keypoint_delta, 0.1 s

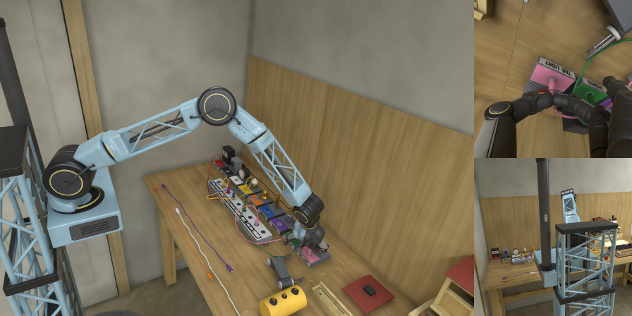R 337 901 949, 23 92 32, -81 0 58, 0, tips 0 -10 159, 30 95 176, 0 7 162, -30 94 177. Base. Camera 973, 2 47 88, 100 -5 0

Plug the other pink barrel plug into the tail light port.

R500500500504500497496500503t500495498i500523486m500503495r500522488 B500500500
